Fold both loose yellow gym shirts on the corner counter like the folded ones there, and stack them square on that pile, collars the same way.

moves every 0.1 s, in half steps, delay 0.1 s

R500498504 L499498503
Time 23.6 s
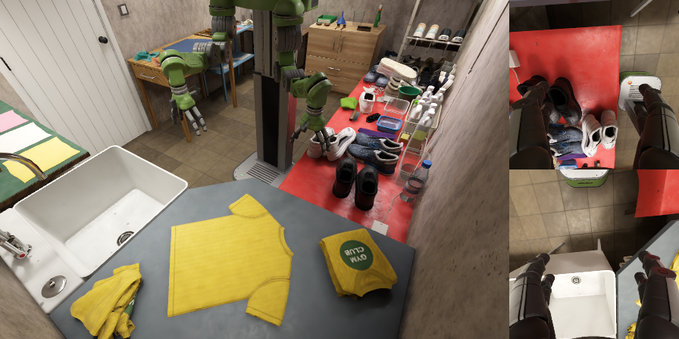C543 R423641469500600500579500439126t518426647i518574647m482574647r482426647e438595543 L549659453500600500421500561126t518574647i518426647m482426647r482574647e537622525

B502500502
B506499506
B511498511
B517497517
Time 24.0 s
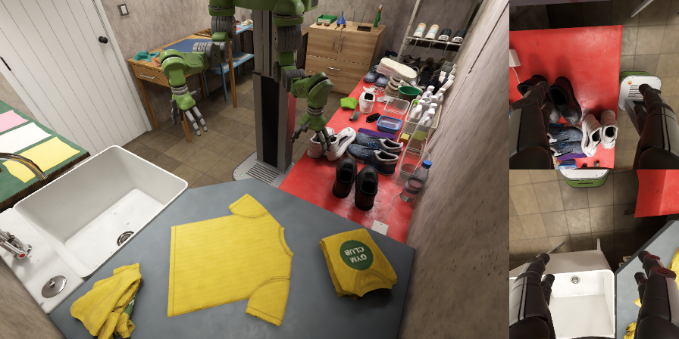C543 R424640467500600500580500440126t518426647i518574647m482574647r482426647e438595542 L550659453500600500420500560126t518574647i518426647m482426647r482574647e537622525

B522496523
B528495529
B533494534
B537494539
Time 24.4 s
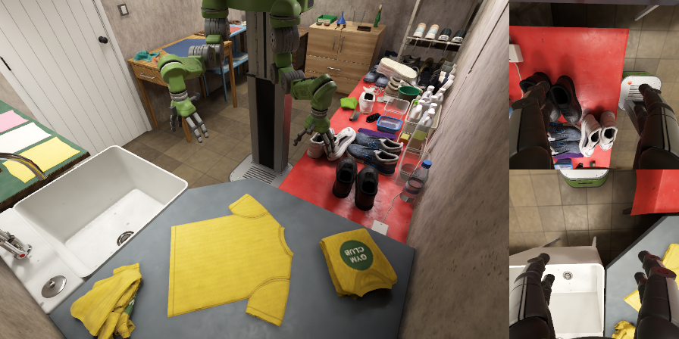C543 R427640454500600500584500446126t518426647i518574647m482574647r482426647e435595531 L553659449500600500416500554126t518574647i518426647m482426647r482574647e535622520

B541493543
L501498504 B545493546
B548493550
B551492553
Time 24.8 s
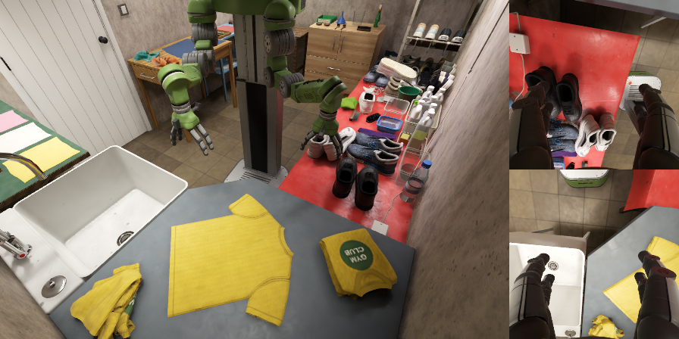C543 R434640432500600500591500458126t518426647i518574647m482574647r482426647e432594510 L560659444500600500409500542126t518574647i518426647m482426647r482574647e533622513

B553492555
B555492556
B556492558
B556492559
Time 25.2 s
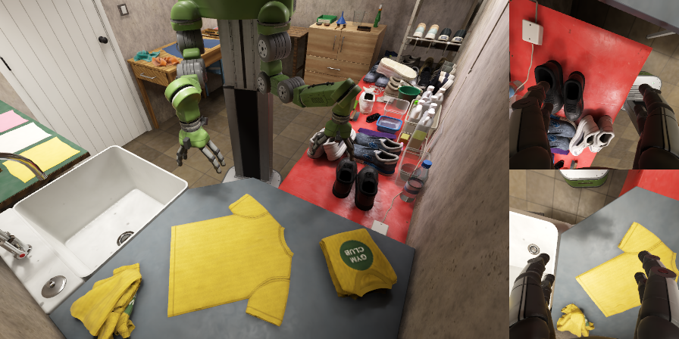C543 R450640402500600500597500476126t518426647i518574647m482574647r482426647e434594476 L572659438500600500403500524126t518574647i518426647m482426647r482574647e532622499

B556492559
B556491557
B555491556
B552492554
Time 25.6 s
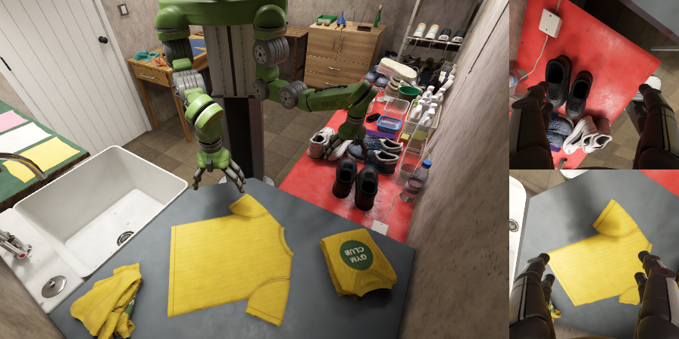C543 R467640381500600500600500492126t518426647i518574647m482574647r482426647e439594455 L582659435500600500400500508126t518574647i518426647m482426647r482574647e533622491

B550493552
B547493549
B544493546
B540494542
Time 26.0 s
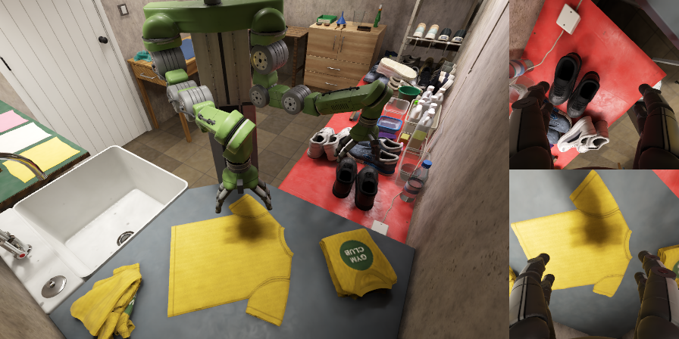C543 R488641362500600500600500507126t518426647i518574647m482574647r482426647e448594430 L592659433500600500400500493126t518574647i518426647m482426647r482574647e535622481

B536494537
B531495532
B526495527
B520496521
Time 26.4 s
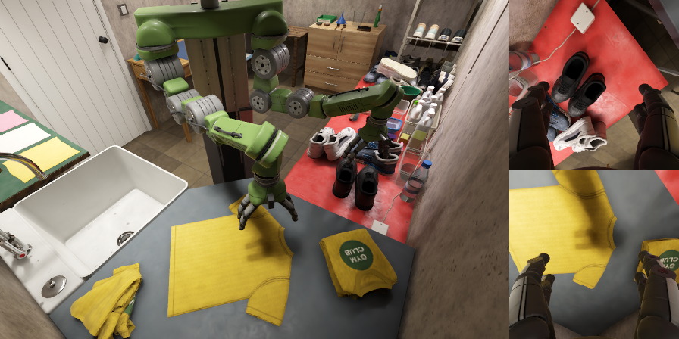C543 R505641350500600500598500519126t518426647i518574647m482574647r482426647e459595411 L600659433500600500402500481126t518574647i518426647m482426647r482574647e538622473

B515497516
B510498510
hold
hold
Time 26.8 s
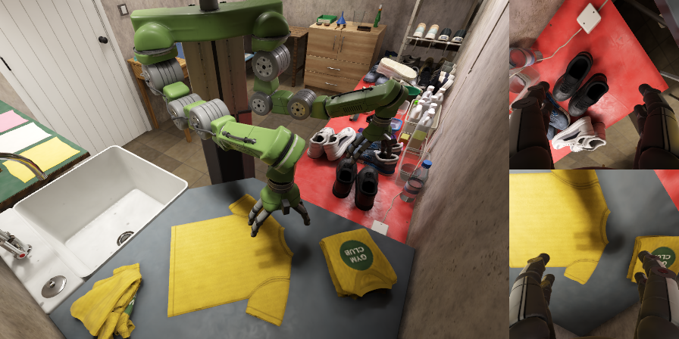C543 R510641347500600500598500522126t518426647i518574647m482574647r482426647e462595407 L602659433500600500402500478126t518574647i518426647m482426647r482574647e539622471

hold
hold
hold
hold
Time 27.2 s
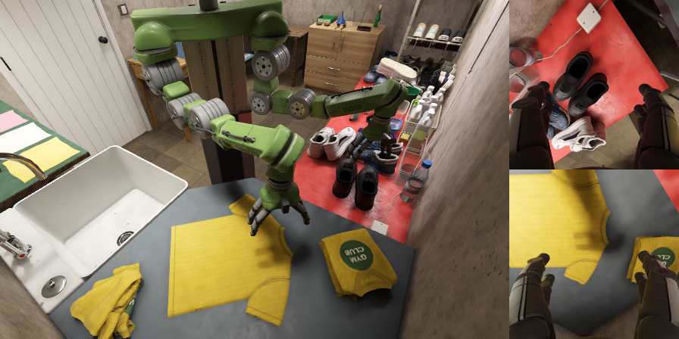C543 R509640348500600500598500522126t518426647i518574647m482574647r482426647e462595406 L602659434500600500402500478126t518574647i518426647m482426647r482574647e539622471

hold
hold
hold
hold
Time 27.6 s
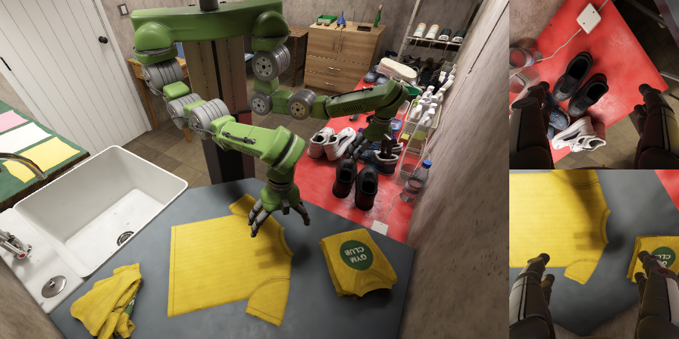C543 R509641347500600500598500522126t518426647i518574647m482574647r482426647e462595406 L602659433500600500402500478126t518574647i518426647m482426647r482574647e539622471

hold
R496500501e500496500 L498500501e502498499
Re500494500 Le500496500
L496500501
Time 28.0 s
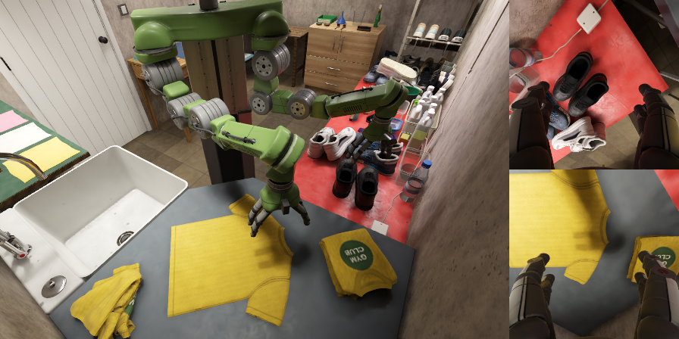C543 R509641347500600500598500522126t518426647i518574647m482574647r482426647e462594406 L602659433500600500402500478126t518574647i518426647m482426647r482574647e539621471

Re500498500 Le502500499
hold
R497498503
hold
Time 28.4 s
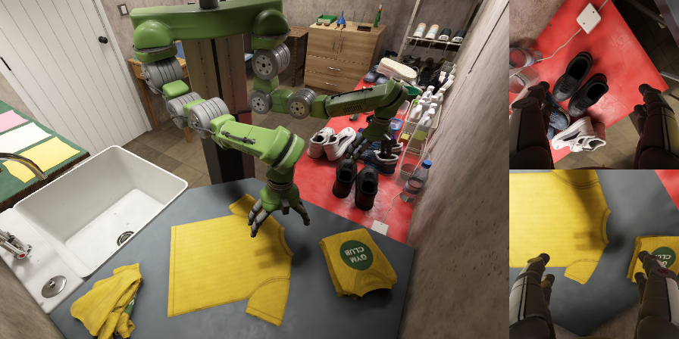C543 R509641347500600500598500522126t518426647i518574647m482574647r482426647e462594406 L602659433500600500402500478126t518574647i518426647m482426647r482574647e539621471

hold
hold
hold
hold
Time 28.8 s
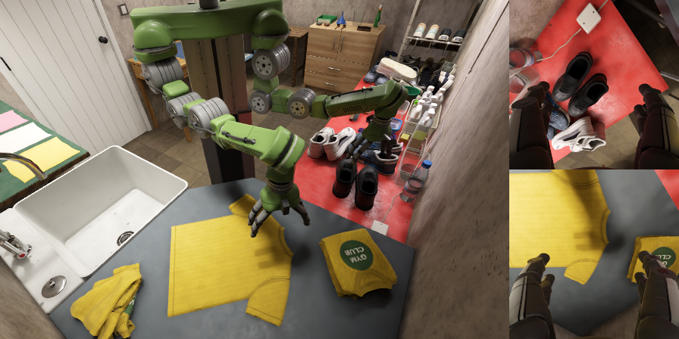C543 R509641347500600500598500522126t518426647i518574647m482574647r482426647e462594406 L602659433500600500402500478126t518574647i518426647m482426647r482574647e539621471

hold
hold
hold
hold
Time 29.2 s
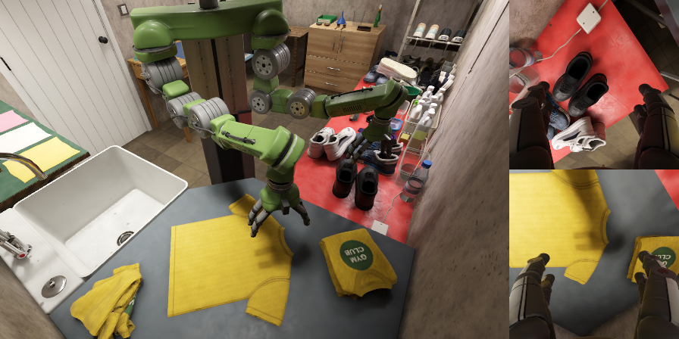C543 R509641347500600500598500522126t518426647i518574647m482574647r482426647e462594406 L602659433500600500402500478126t518574647i518426647m482426647r482574647e539621471

hold
hold
hold
R497496503 L496496501
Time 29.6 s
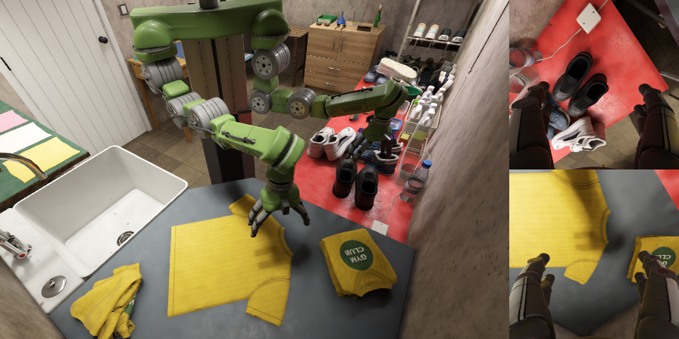C543 R509641347500600500598500522126t518426647i518574647m482574647r482426647e462594406 L602659433500600500402500478126t518574647i518426647m482426647r482574647e539621471

R497484503e501484497 L496484501e503486497
R497468503e501468497 L498466501e503470497
R496452501e501456497 L499452503e503456497
R495448504e501450497 L497448503e504450499
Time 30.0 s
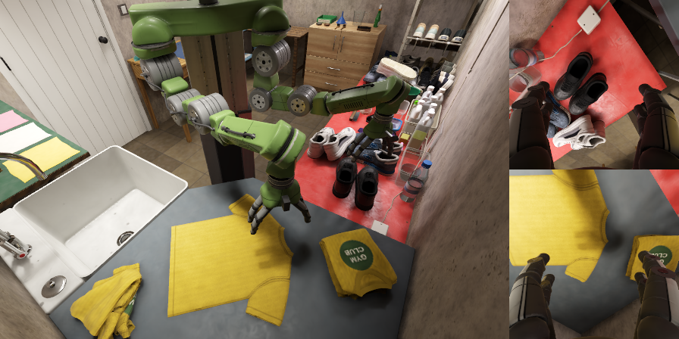C543 R510636347500600500598500522126t518426647i518574647m482574647r482426647e462590406 L602654433500600500402500478126t518574647i518426647m482426647r482574647e539618471

R495448504e501450497 L497448503e503452497
R497454503e501456497 L496452501e503456497
R496464501e501462497 L496462501e501464497
R496480501e501476497 L498480501e500476500
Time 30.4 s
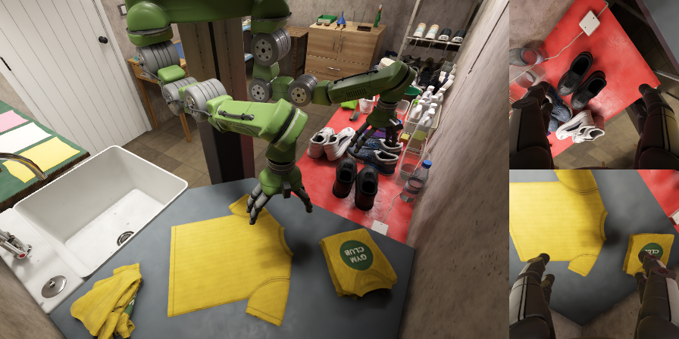C543 R509625347500600500598500522126t518426647i518574647m482574647r482426647e462580406 L602644433500600500402500478126t518574647i518426647m482426647r482574647e539607471

Le502492499
Re502498499 Le502500499
hold
hold
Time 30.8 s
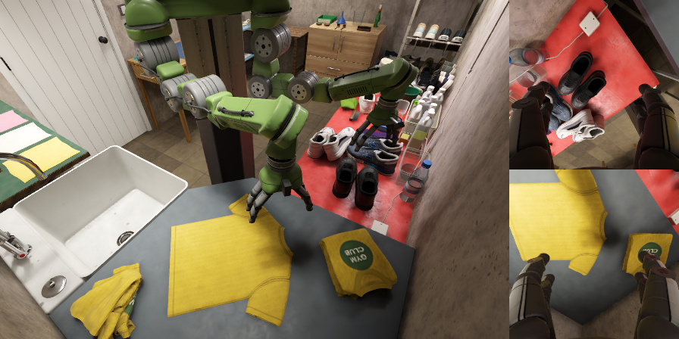C543 R509624347500600500598500522126t518426647i518574647m482574647r482426647e462577406 L602643433500600500402500478126t518574647i518426647m482426647r482574647e539604471

R493498505 L494498500t500499500i500501500m500501500r500499500
R486502508500494500500t500502501i500497501m500497501r500503501 L482510488500506500500t500498501i500504501m500504501r500496501
R475508512500488500500t500507502i500489503m500489503r500511503 L470524473500510500500t500493503i500511504m500511504r500489504
R466514513500486500500t500504500i500497500m500497500r500503500 L464530467500512500500t500497500i500502500m500502500r500498500
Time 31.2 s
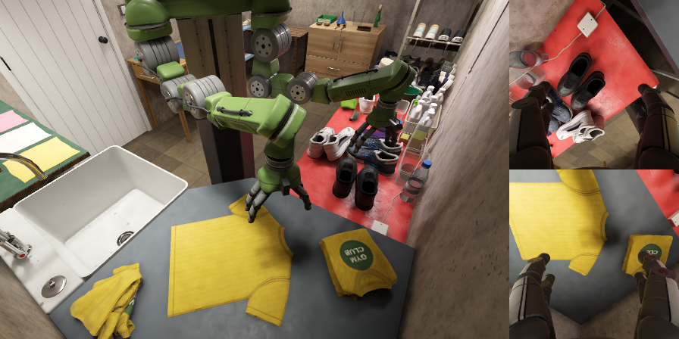C543 R507625348500600500596500526125t518429648i518570648m482570648r482430648e460579408 L599646430500600500402500482125t518571648i518430648m482430648r482570648e537606470

R465516514500484500500t500506502i500491503m500491503r500509503 L459530467500514500500t500493502i500510503m500510503r500490503
R463516516500482500500t500498499i500503498m500503498r500497498 L455528468499514498500t500503498i500496498m500496498r500504498
R460518518500482500500t500501499i500500498m500500498r500500498 L454526469497514499500t500499498i500500498m500500498r500501498
R456518519500480500500t500501498 L452524469498512501500t500499498
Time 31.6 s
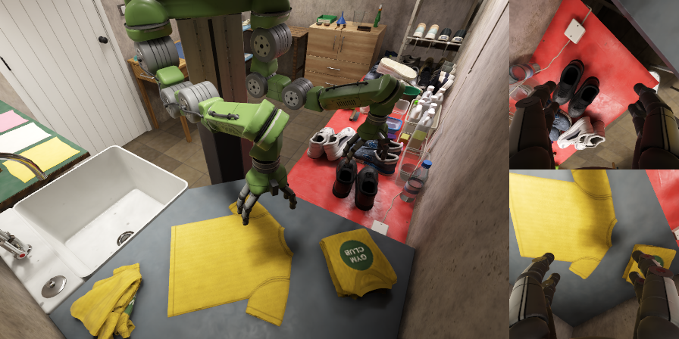C543 R501628350500600500593500537118t518432648i518566648m482566648r482434648e456583410 L592651423501600501400501491119t518569648i518433649m482433649r482567649e534610470

R455520517500478500500t500504499i500498499m500498499r500502499 L450522470498512501500t500495500i500501499m500501499r500499499
R453522518501478502500t500502500i500497501m500497501r500503501 L447522473500512500500t500496500i500503499m500503499r500497499
R452524519501478502500t500510502i500485503m500485503r500515503 L443520475500514500500t500495500i500504500m500504500r500496500
R448524520500476500500t500504500i500496500m500496500r500504500 L439516475500518500500t500497500i500504500m500504500r500496500
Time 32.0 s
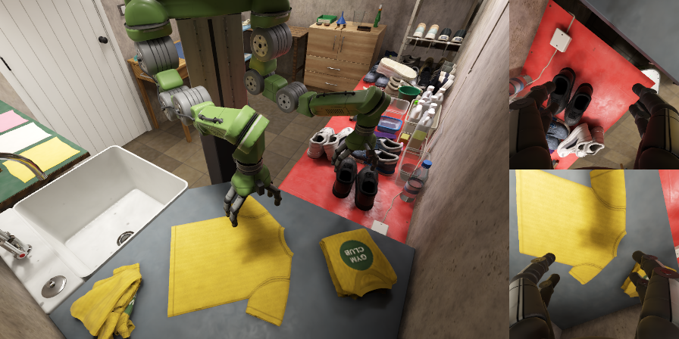C543 R491633354500600499586500552113t518435647i518564647m482564647r482436647e449589415 L581657417500600500400500500112t518564647i518436647m482436647r482565647e529613470

R448524520502474499500t500505501i500492501m500492501r500508501 L434514474498520501500t500498500i500505500m500505500r500495500
R447524523503474501500t500496499i500505498m500505498r500495498 L430512476498520501500t500499500
R444526522501474502500t500501499i500500498m500500498r500500498 L426512475500522500500t500498500i500504500m500504500r500496500
R444526522500474500500t500503498 L419512474500522500500t500497500i500504500m500504500r500496500
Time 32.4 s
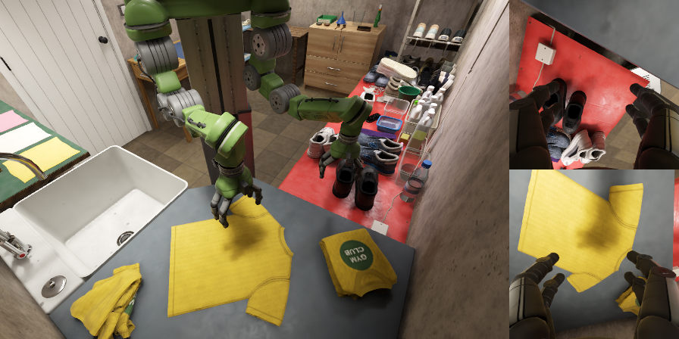C543 R479640359500600500572500569103t518439647i518559647m482559647r482441647e439595423 L565661410501600500402501517103t518560647i518441647m482441647r482559647e521616472

R444528522500472500500t500507500i500493500m500493500r500507500 L416512472499522503500t500497500i500505500m500505500r500495500
R445528524501472502500t500502500i500499500m500499500r500501500 L413512474499522503500t500497500i500504500m500504500r500495500
R444528522501474502500t500504501i500494501m500494501r500506501 L413510476500520500500t500497500i500505500m500505500r500495500
R444528522500472500500t500512500i500482500m500482500r500518500e484506515 L413508476500520500500t500497500i500504500m500504500r500496500e486542491
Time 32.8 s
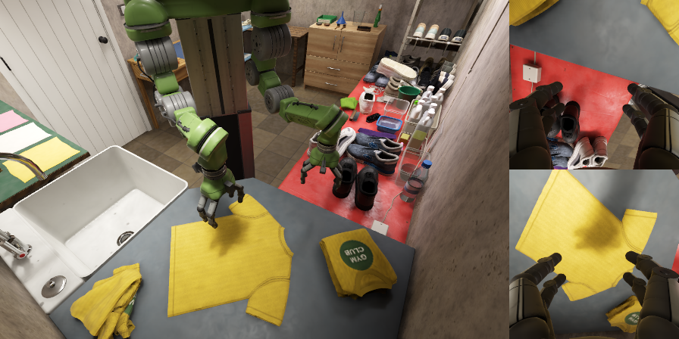C543 R468645363500600500559500581094t518444647i518555647m482555647r482445647e434599429 L548663405501600500405501531095t518557647i518446647m482446647r482554647e517617473

R445528524500472500500t500502500i500496500m500496500r500504500 L413508476501522502500t500497500i500505500m500505500r500495500e487544488
R445528524500472500500t500500499 L416508477499522503500t500496500r500496500
R445528524500474500500t500499500i500499500m500499500r500501500 L417508481499522503500t500496500i500505500m500505500r500495500
R444526522501474502500t500499499i500501499m500501499r500499499 L421508485500522500500t500496500r500496500
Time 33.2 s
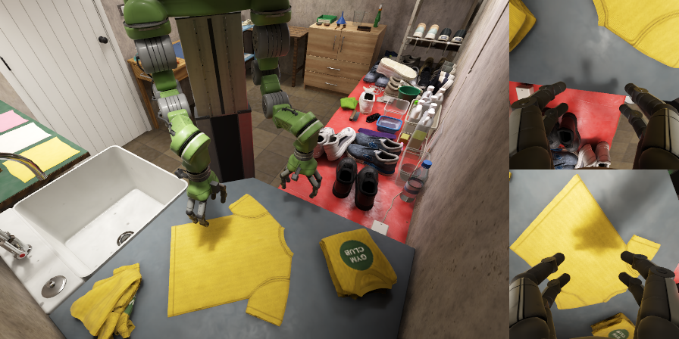C543 R456651367501600500540500592083t518449647i518548647m482548647r482452647e427604436 L530665399500600500411500546085t518552647i518451647m482451647r482549647e513622472

R446526521501474502500t500504500i500499500m500499500r500501500 L426506486500520500500t500496500i500504500m500504500r500496500
R449526522500474500500t500506500i500495500m500495500r500505500 L429504489499516503500t500496500i500503500m500503500r500497500
R450526521500474500500t500504500i500498500m500498500r500502500 L431504494499512503500t500496500i500504500m500504500r500496500
R450524521501476502500t500503500i500496500m500496500r500504500 L434504500500510500500t500496500
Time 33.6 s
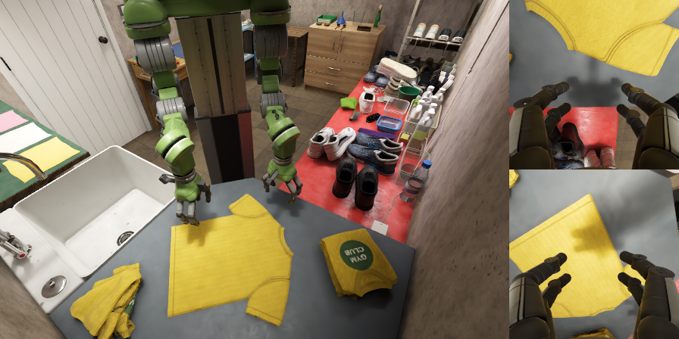C543 R445657371501600500521500598075t518454647i518545647m482545647r482455647e421610443 L514667396500600500419500558076t518547647i518455647m482455647r482545647e510622471

R452522521501476502500t500509500i500488499m500488499r500512499 L435504504500510500500t500497500i500503500m500503500r500497500e489506498
R456522519500478500500t500503500i500499500m500499500r500501500 L435504508499510503500t500496500e488508502
R458522519500478500500t500505500i500492499m500492499r500508499 L434504513499508503500i500506500m500506500r500494500e490504506
R460520518500480500500t500501500i500502500m500502500r500498500 L436502518501508502500t500488499i500518498m500518498r500482498e490500506
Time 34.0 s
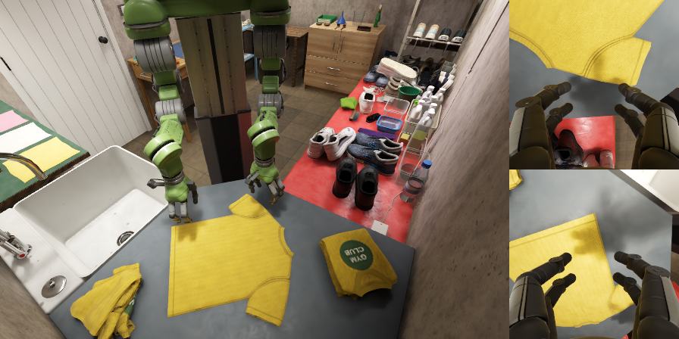C543 R433663376501600500501500600063t518459647i518538647m482538647r482462647e417614450 L498668397500600500424501564066t518542647i518459647m482459647r482541647e507623472

R461518515500482500500t500502500i500499500m500499500r500501500 L440502521500510500500t500496500i500503500m500503500r500497500
R465518514501482502500t500501500i500501500m500501500r500499500 L440504523500510500500t500495500i500504500m500504500r500496500
R469516514499482503500t500503500i500498500m500498500r500502500 L439502526501510502500t500501500i500495501m500495501r500505501
R471514513498486501500i500495500m500495500r500505500 L442500527501510502500
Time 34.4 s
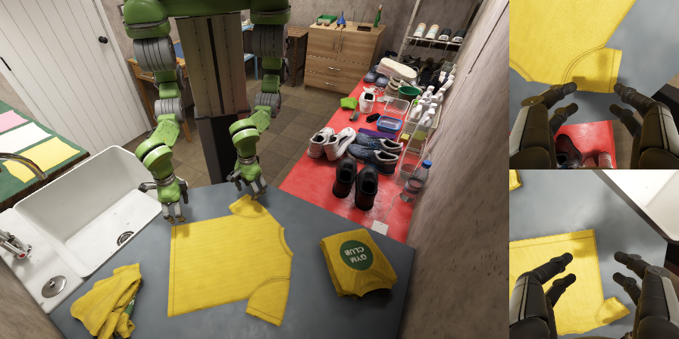C543 R425667379500600500487500599059t518462647i518537646m482537646r482463646e415616454 L484669402501600500429500570053t518535647i518467646m482467646r482533646e505623474

R475512512500488500500t500507499i500489499m500489499r500511499 L447500529501508502500
R486506508t500501500i500500501m500500501r500500501 L469500519500504500500
Ri500503500m500503500r500497500 L490500508
hold
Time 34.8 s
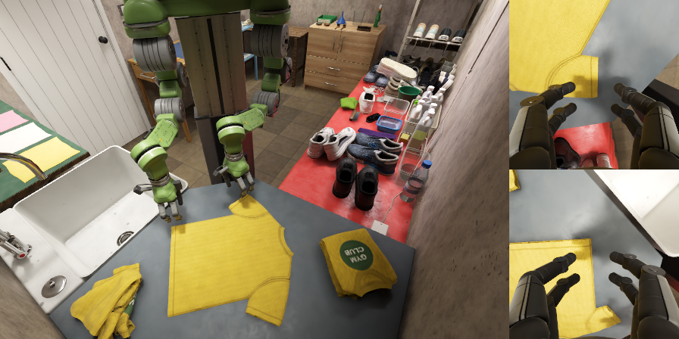C543 R422669380500600500482500598052t518465646i518534647m482534647r482466647e414616456 L477669405501600500431501573056t518536646i518464647m482464647r482536647e504623475

hold
hold
Re500556494 L501498502
R500498504
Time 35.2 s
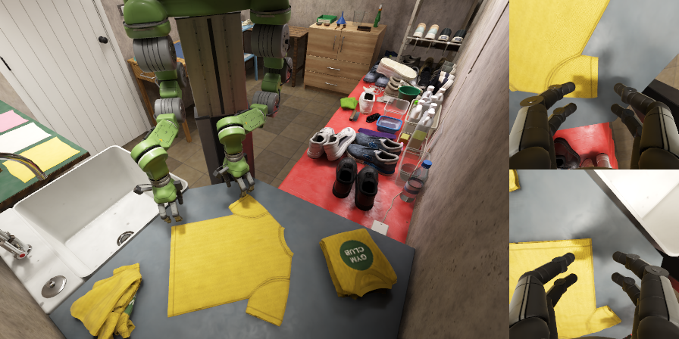C543 R422669380500600500482500598055t518464647i518536646m482536646r482464646e414616456 L477669405501600500431500573056t518536646i518464647m482464647r482536647e504623475

R500498504 L501496502
hold
hold
R501498502
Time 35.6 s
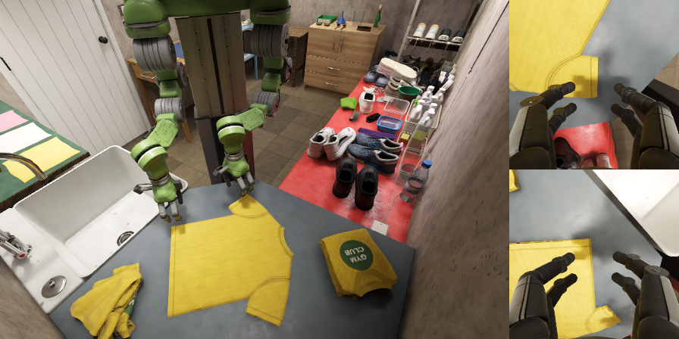C543 R422669380500600500482500598055t518464647i518536646m482536646r482464646e414616456 L477668405501600500431500573056t518536646i518464647m482464647r482536647e504623475

hold
R501502502 L499504503t500499500i500501500m500501500r500499500
R501510502e500516500 L499512503e500500500
R501518502t500502500i500497500m500497500r500503500 L499518503t500498500i500503500m500503500r500497500
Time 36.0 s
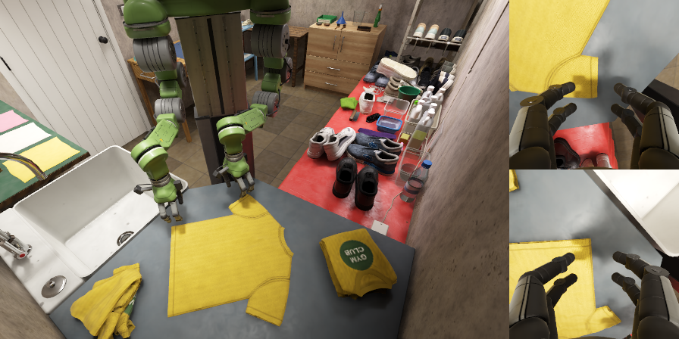C543 R422670380500600500482500598055t518464647i518536646m482536646r482464646e414617456 L477670405501600500431500573055t518536646i518465647m482465647r482535647e504623476

R500524500t500506499i500491499m500491499r500509499 L499522503t500494499i500509498m500509498r500491498
R500526500t500502500i500498500m500498500r500502500 L496526501t500499500i500502500m500502500r500498500
R500530500500502500500 L496530501t500500501i500499500m500499500r500501500
R500530500t500499501i500502501m500502501r500498501 L497532503t500500501
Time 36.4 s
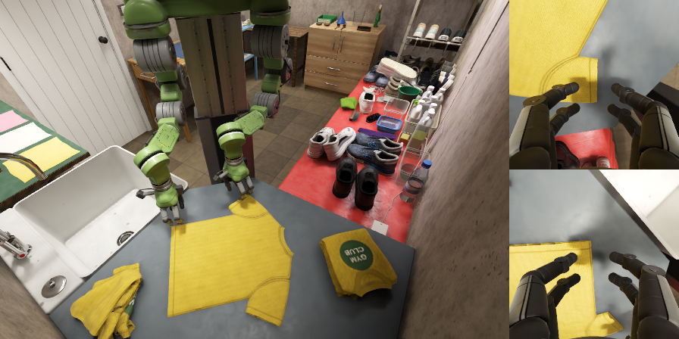C543 R422676380500600500483500598048t518467646i518532646m482532646r482468646e414621456 L476676405501600500431500573049t518534647i518468646m482468646r482532646e504625476

R500530500 L497532503498498501500t500499500i500499500m500499500r500501500
R500530500t500501500i500499500m500499500 L498530501i500501500m500501500r500499500
R500528500498502501500i500499500m500499500r500501500 L498526501t500499500i500501500m500501500r500499500
R500524500t500503499i500496499m500496499r500504499 L499524503t500498500i500502500m500502500r500498500
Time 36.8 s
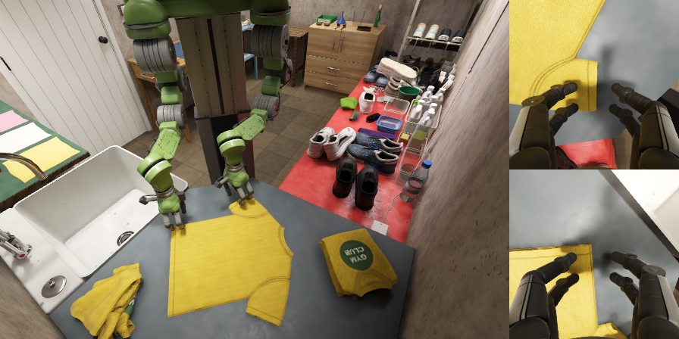C543 R422683379500600500483500599048t518468647i518532647m482532647r482468647e414624456 L475682405500600500431501572048t518532647i518468646m482468646r482532646e504628476

R500520500t500501500i500499500m500499500r500501500 L499522503t500494499i500508499m500508499r500492499
R500514500 L499514503t500499500i500501500m500501500r500499500
Re499526498 Lt500501500e499510496
hold
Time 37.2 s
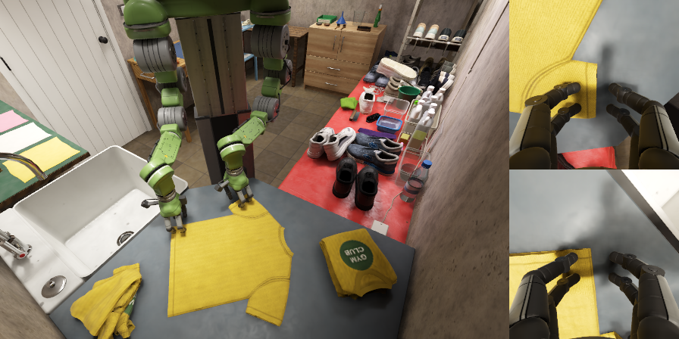C543 R422686379500600500484500599046t518469647i518531647m482531647r482469647e414625456 L475686405500600500431501572042t518529646i518472646m482472646r482528646e504629477

hold
hold
R501502502 L501502502
R502504499 L501506502
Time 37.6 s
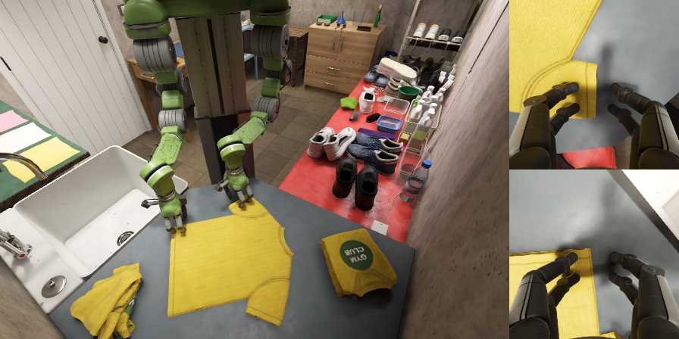C543 R422686379500600500484500599046t518469647i518531647m482531647r482469647e414628456 L475686405500600500431501572045t518531646i518470646m482470646r482530646e504630477

R504506499 L501506502
R504508499 L501506502
R502510499 L501508502
R502510499502500499500 L499508503
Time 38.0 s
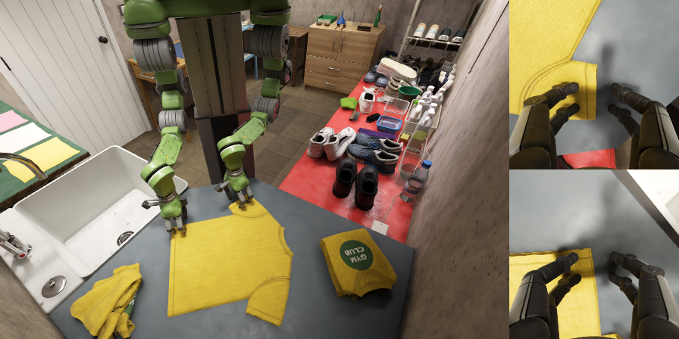C543 R422686378500600499484501599045t518470646i518531647m482531647r482471646e414628455 L475687405501600499431501572045t518531646i518470646m482470646r482530646e504630477

Rr500496501 L499508503
R503512501 L500508500503500501500i500499501m500499501
Rt500498500r500495501 Lr500501501
Rr500494501
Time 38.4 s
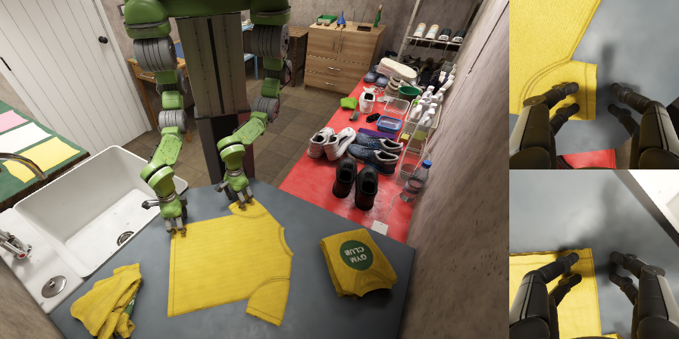C543 R422687378500600499484501599045t518470646i518531647m482531647r482472646e414628455 L475687405501600499431501572045t518531646i518470646m482469646r482530646e504630476

Rt500497501m500499500 Lr500501500
Rr500493502
Rt500497501
Rr500493502
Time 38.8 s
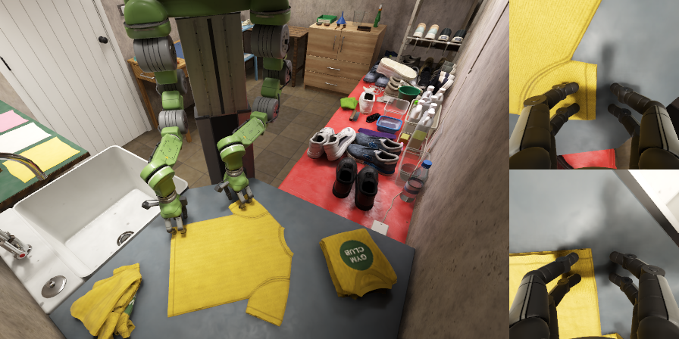C543 R422687378500600499484501599045t519470646i518531647m482531646r482471646e414628455 L475687405501600499431501572045t518531646i518470647m482469646r482531646e504630476

Li500498500m500498501
Rt500497501r500493502
hold
Rt500497501r500492502 Li500498501
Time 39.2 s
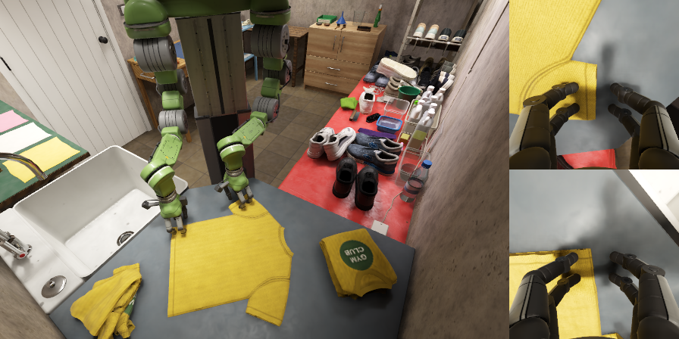C543 R422686378500600499484501599046t519469647i518531647m482531646r482470646e414628455 L475687405501600499431501572045t518531646i518469646m482469646r482531646e504630476

Rt500499500i500499500m500499500r500498501 Li500500501m500500501r500499500
Rt500505499i500493499m500493499r500506499 Lt500495499i500506499m500506499r500493499
Rt500510498i500486497m500487497r500513497 Lt500490498i500513497m500513497r500486497
R501510502t500511497i500484496m500485496r500515496 Lt500500501i500500501m500500501r500500501
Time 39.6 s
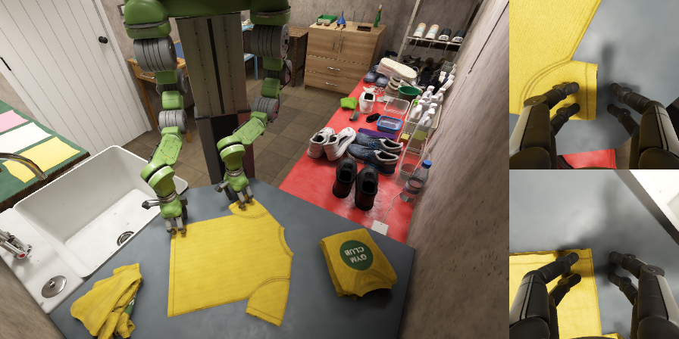C543 R423687377500600498484502599036t519473646i518525645m482525645r482474645e414629455 L475687405501600499431501572036t518526646i518474645m482474645r482524645e504630476

Rt500508498i500490498m500491498r500511498 Lt500503501i500497501m500497501r500505501
Rt500504500i500498500m500498500r500503500 Lt500505501i500494502m500494502
Rt500501501i500501501m500501501r500500501 Lt500501500i500496502m500496502r500503501
Rt500498502i500504502m500504502r500496502 Li500496502m500496502
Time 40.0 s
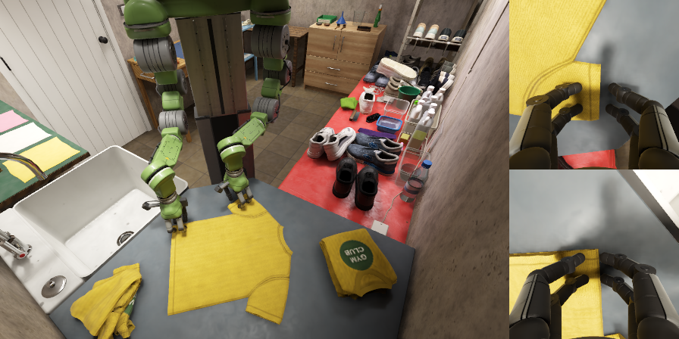C543 R423687377500600499484501599020t519480644i518516644m482517644r482484643e414629455 L475687405500600499431501572038t518528646i518474646m482474645r482527646e504630476

Rt500495502i500508503m500508503r500492503 Lt500496499i500503500m500503500r500496499
Rt500494502i500510502m500509502r500490503 Lt500499500i500498500m500498501r500501500
Rt500493502r500490502 Lm500498501r500501500
Rt500493502i500506501m500506501r500490502 Li500498501r500501501
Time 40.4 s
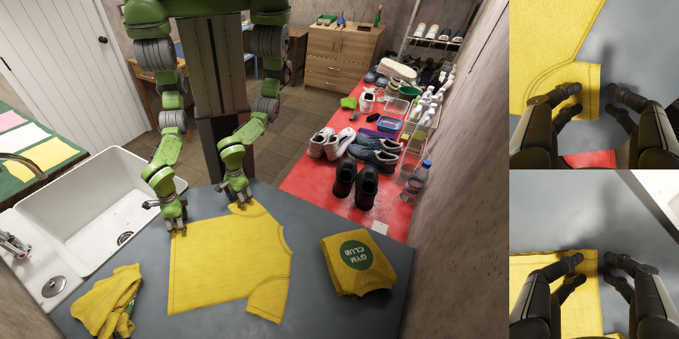C543 R422687378500600499484501599031t519477645i518524646m482524646r482478645e414628455 L475687405501600499431501572036t518527646i518474646m482474646r482527646e504630476

Rt500493502i500505501m500505501r500491502 Li500498501
Rt500493502r500492502 Lm500497501
Rt500498501i500499500m500500501r500498501 Li500499501m500499501r500499500
Rt500504499i500493498m500493498r500506499 Lt500496499i500506499m500505499r500494498
